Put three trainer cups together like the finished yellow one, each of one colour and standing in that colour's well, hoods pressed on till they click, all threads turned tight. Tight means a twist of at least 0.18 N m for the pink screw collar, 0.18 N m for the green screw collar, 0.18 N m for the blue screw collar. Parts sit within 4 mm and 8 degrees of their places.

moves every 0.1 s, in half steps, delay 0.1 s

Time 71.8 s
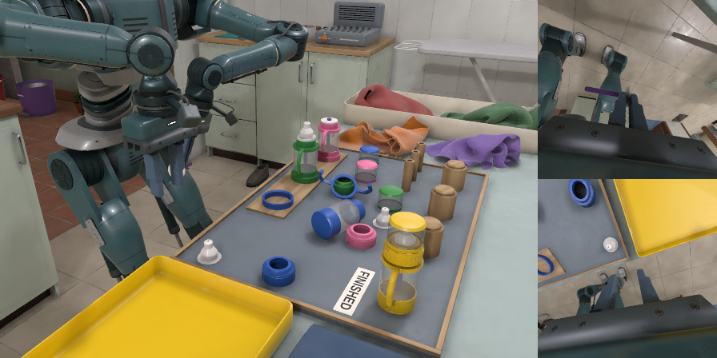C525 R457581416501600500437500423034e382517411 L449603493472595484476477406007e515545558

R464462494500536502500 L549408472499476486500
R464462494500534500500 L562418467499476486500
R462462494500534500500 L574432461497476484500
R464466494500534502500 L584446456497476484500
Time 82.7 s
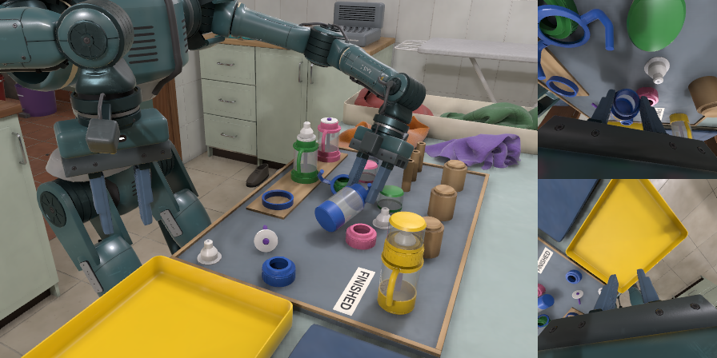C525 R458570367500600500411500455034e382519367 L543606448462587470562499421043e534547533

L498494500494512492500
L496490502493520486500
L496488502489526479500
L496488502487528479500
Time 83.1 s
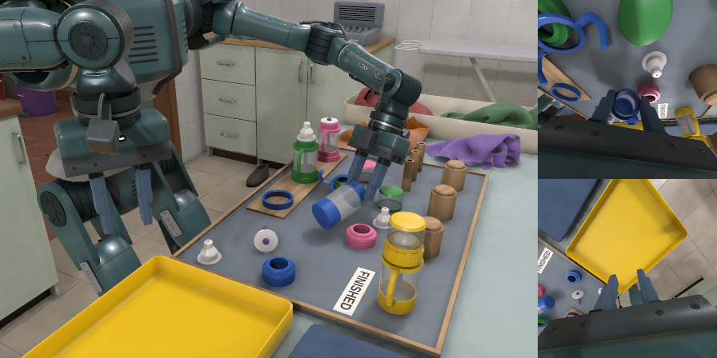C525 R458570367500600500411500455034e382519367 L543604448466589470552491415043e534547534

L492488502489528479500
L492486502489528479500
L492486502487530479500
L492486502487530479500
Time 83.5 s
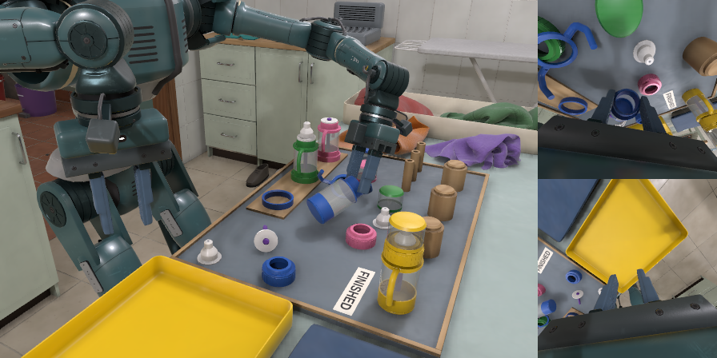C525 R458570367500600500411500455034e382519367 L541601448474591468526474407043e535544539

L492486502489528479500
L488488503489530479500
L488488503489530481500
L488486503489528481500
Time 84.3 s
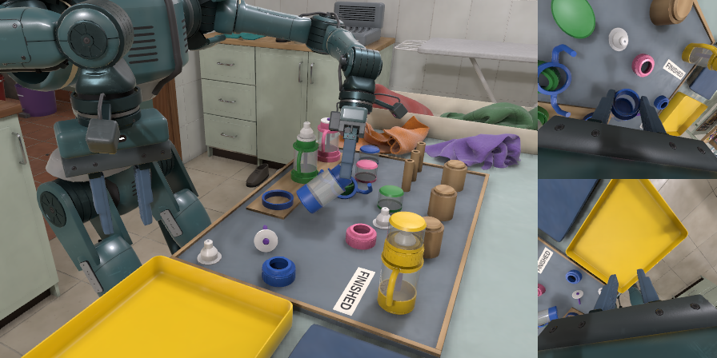C525 R458570367500600500411500455034e382519367 L535595450486591460474458413043e535542547

L482488505487530481500
L482488507487530479500
L480488507489530479500
L480488507489530481500
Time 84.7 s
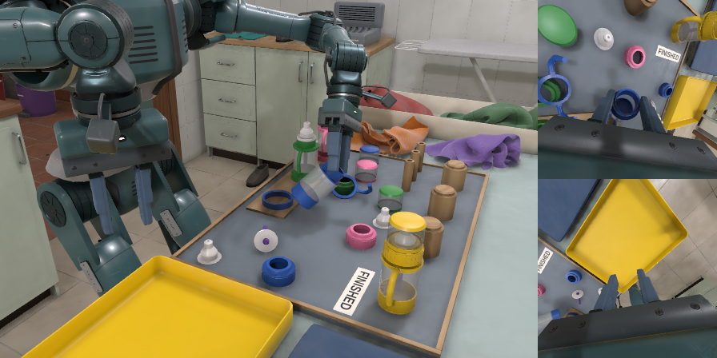C525 R458570367500600500411500455034e382519367 L532593451490589455452456424043e535542551

L480488507487530481500
L478488509487530481500
L476488509489528481500
L476488509489528481500e497492522
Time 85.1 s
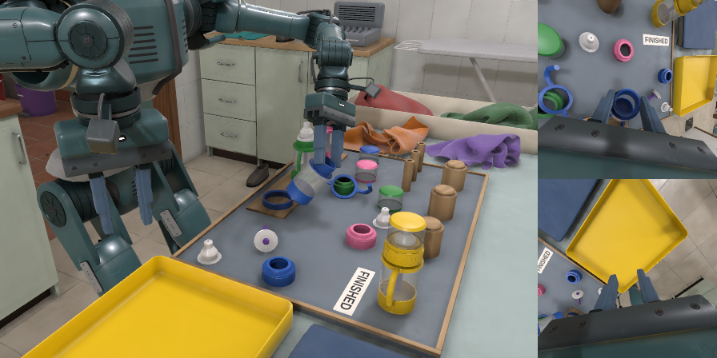C525 R458570367500600500411500455034e382519367 L526590453492585448428459444043e534542557

L474490511487530481500e495494524
L473490513487530481500e493498526
L473490513489530481500e493500522
L472490511487530481500e493500524
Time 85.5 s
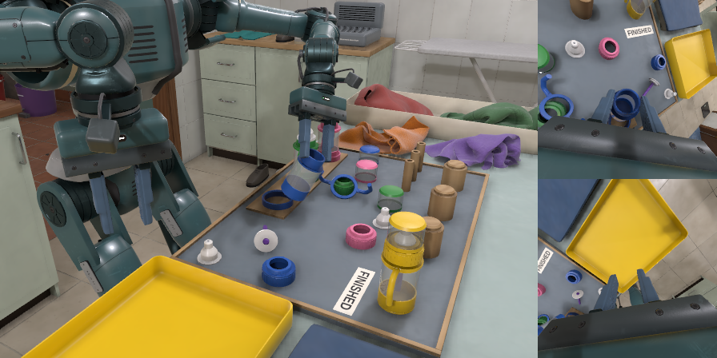C525 R458570367500600500411500455034e382519367 L520588455492581442412467466043e532541563

L471492513487530479500e493498526
L469492515487530479500e493494526
L469490515487528481500e491498526
L467492517487528481500e489502528
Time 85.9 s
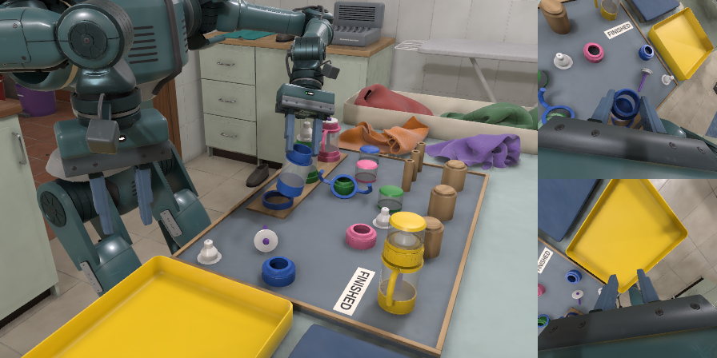C525 R458570367500600500411500455034e382519367 L514586458490576436403479490043e531540568

L465494516487530481500e489502526
L465494518487528481500e489498528
L467494519487526481500
L473496515489522483500
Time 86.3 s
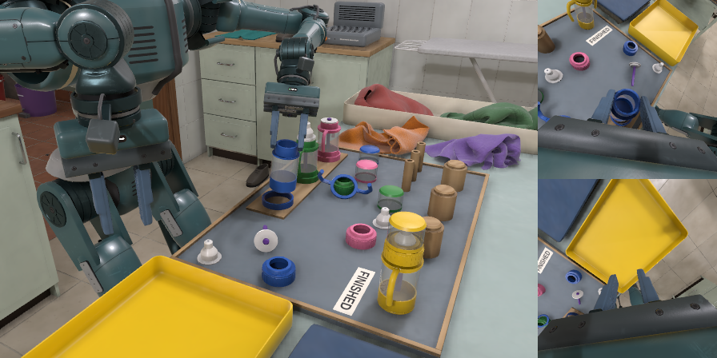C525 R458570367500600500411500455034e382519367 L506584462487571431401494512043e528540574

L481498511492516490500
L490498506496510496500
L496500502
hold
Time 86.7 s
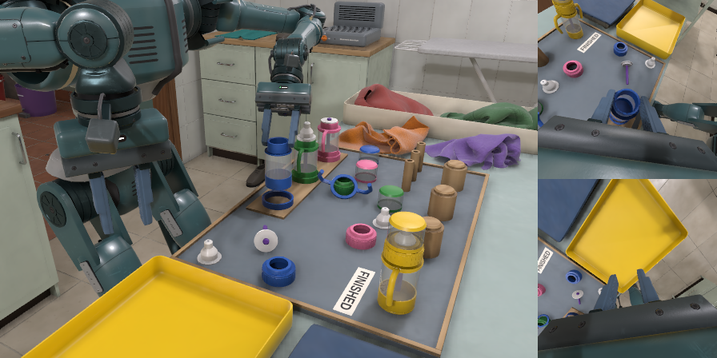C525 R458570367500600500411500455034e382519367 L504584464485569429402500520043e527540577

hold
L498506502
L494516502
L496526502
L498530500500500498500
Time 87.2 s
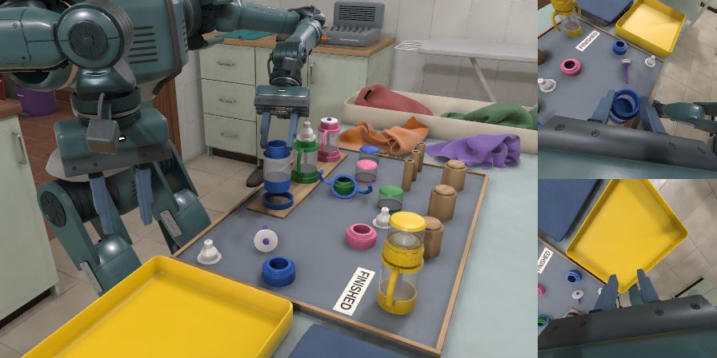C525 R458570367500600500411500455034e382519367 L503586464485569429402500520043e527541577

L500528500
L500524502
L500520502
L500518500
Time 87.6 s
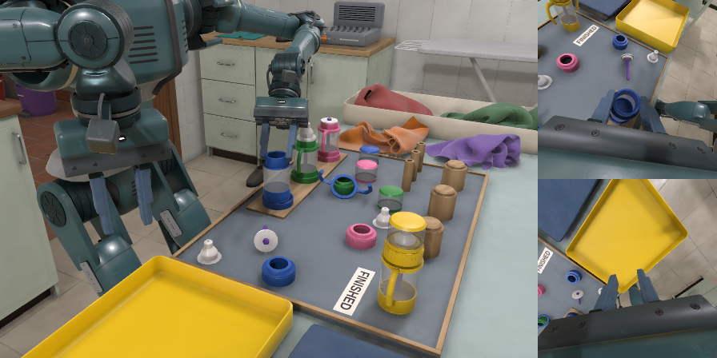C525 R458570367500600500411500455034e382519367 L503593464486569429402501520043e526544577

L500514500
L500508500
L500504500
L500502500500500500517
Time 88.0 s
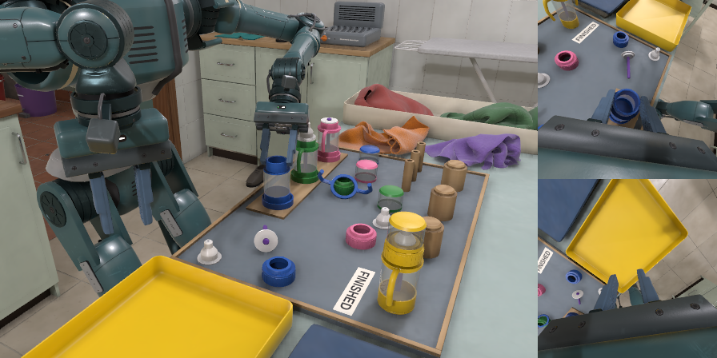C525 R458570367500600500411500455034e382519367 L503595464486569429402501520043e526545576

hold
hold
hold
L500498502
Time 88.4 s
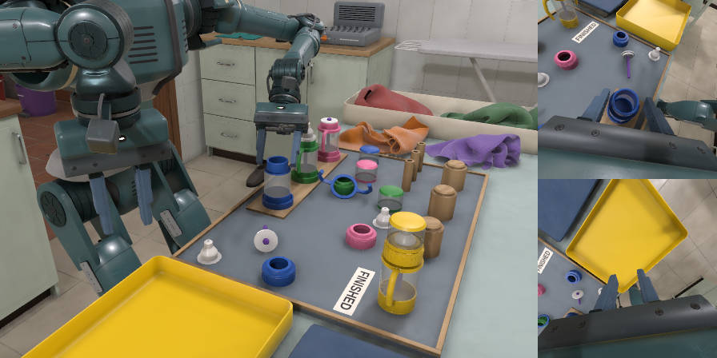C525 R458570367500600500411500455034e382519367 L503595464486569429402501520060e526546576

L501488512
L505474526
L509464534
L508464536504500500500
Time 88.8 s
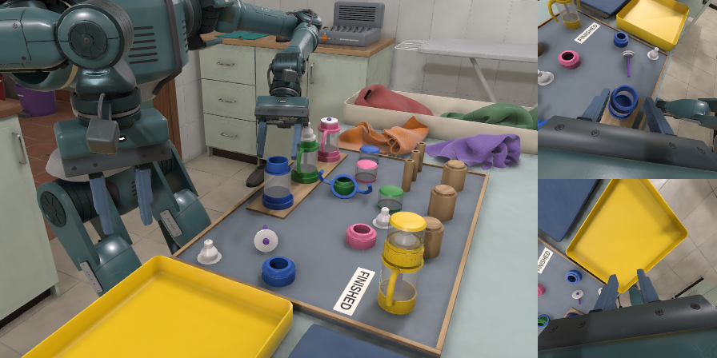C525 R458570367500600500411500455034e382519367 L504590469486569429402501520060e524542582

L507476522514506497500e504468506
L508490506524510493500
L506494500530512491500
L506490502530512489500
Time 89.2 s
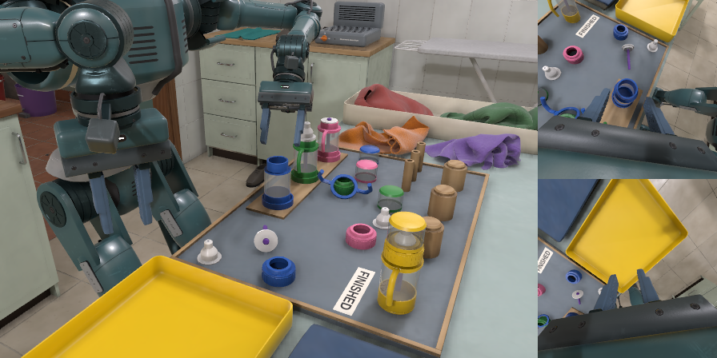C525 R458570367500600500411500455034e382519367 L505586472485580442404501526060e527536578

L506484508531512487500
L505482512531512487500
L503478514530510489500
L503474516530510489500
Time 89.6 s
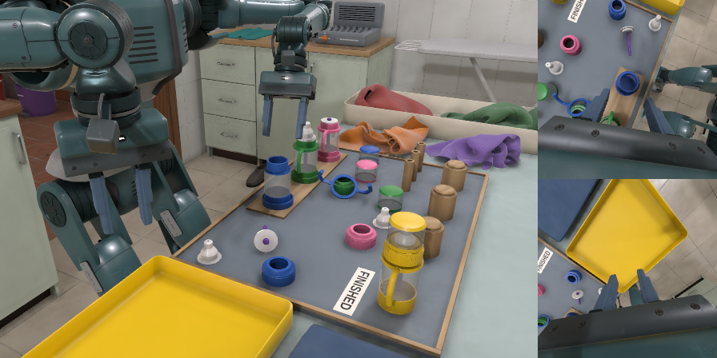C525 R458570367500600500411500455034e382519367 L506582475489592463406502535060e532531568

L503472520533510487500
L503468524533510487500
L503464524531508487500
L503464524528508489500
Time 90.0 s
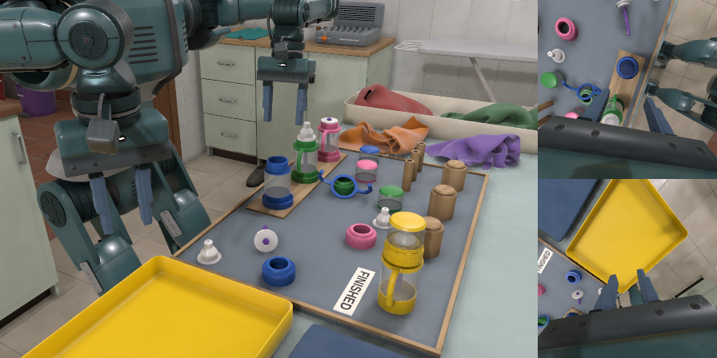C525 R458570367500600500411500455034e382519367 L507575480496599487409502542060e535523558

L501472520522506491500
L501480516516504493500
L500488508
L500496502
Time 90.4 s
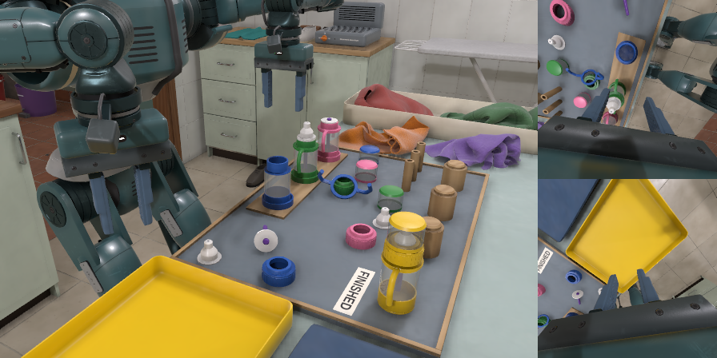C525 R458570367500600500411500455034e382519367 L507570483501600500411501546060e535518553

hold
L500500500502500500500
Le500492498
L500502500500500500500
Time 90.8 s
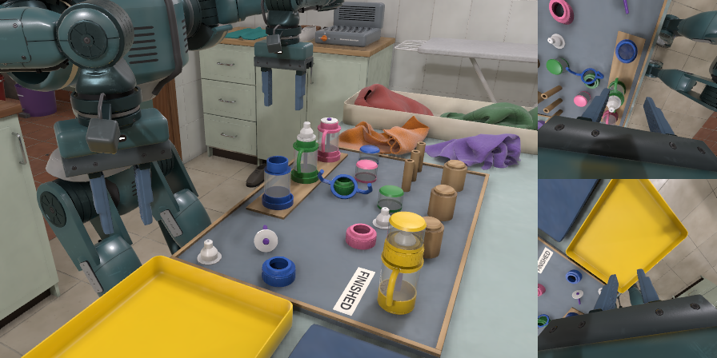C525 R458570367500600500411500455034e382519367 L507570483501600501411500546060e535517553

hold
L502502498500500502464
L511512486498502506500
L523526475495504512500
